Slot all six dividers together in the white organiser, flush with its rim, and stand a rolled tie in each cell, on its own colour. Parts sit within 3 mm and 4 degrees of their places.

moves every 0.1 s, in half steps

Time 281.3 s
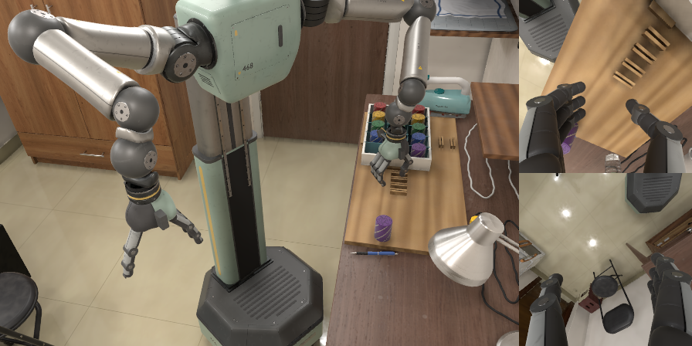C538 R440669415500600500577500564126t500425645i523574647m500574647r477574647e391577468 L591746555500600500597500524060t500540645i523462647m500462646r477462647e615633612

L465500398498510500500e498514389
L463502399500512500500
L465502398500512500500
L465500398500510500500
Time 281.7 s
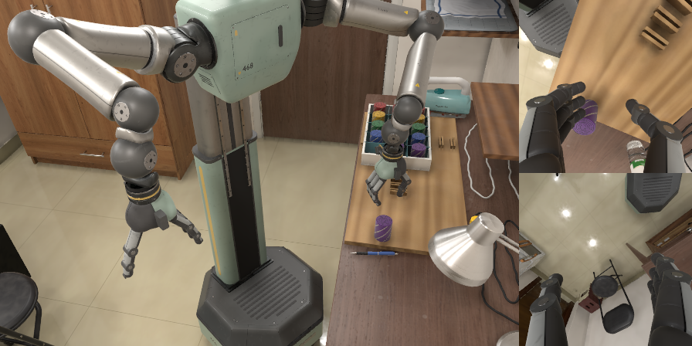C538 R440669415500600500577500564126t500425645i523574647m500574647r477574647e391577468 L583747532500600500599500515060t500540645i523462647m500462646r477462647e613637588

L468500404500510500500
L473500423498508500500
L482500450498506500500
L490498477
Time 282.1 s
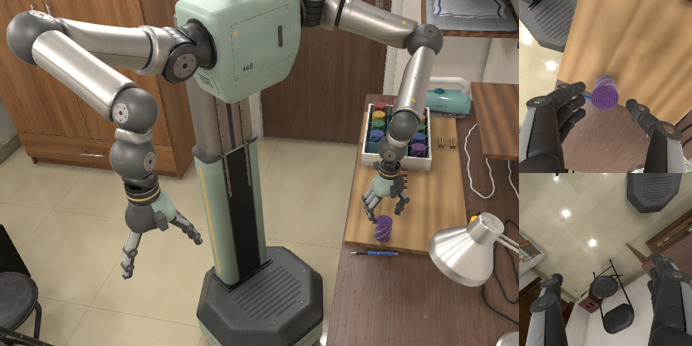C538 R440669415500600500577500564126t500425645i523574647m500574647r477574647e391577468 L577747515500600500600500509060t500540645i523462647m500462646r477462647e608639572

hold
hold
hold
L500500502
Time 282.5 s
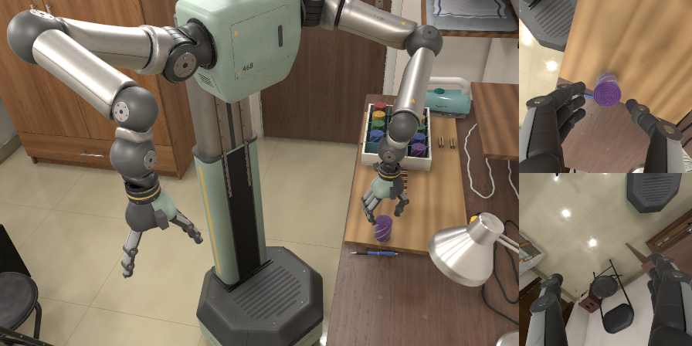C538 R440669415500600500577500564126t500425645i523574647m500574647r477574647e391577468 L577747514500600499600500509060t500540645i523462647m500462646r477462647e608639571

hold
hold
hold
hold
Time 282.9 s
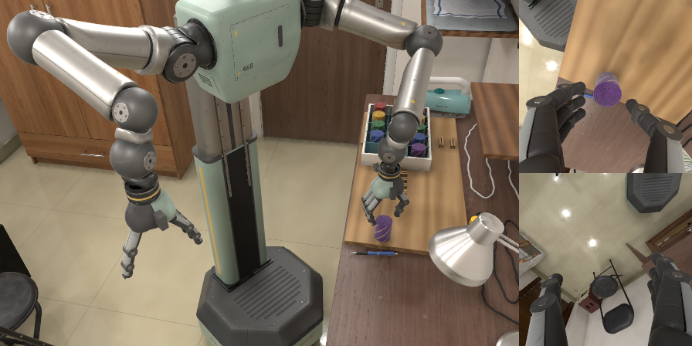C538 R440669415500600500577500564126t500425645i523574647m500574647r477574647e391577468 L577747514500600499600500509060t500540645i523462647m500462646r477462647e608639571

L503498506
hold
hold
hold
L501514504
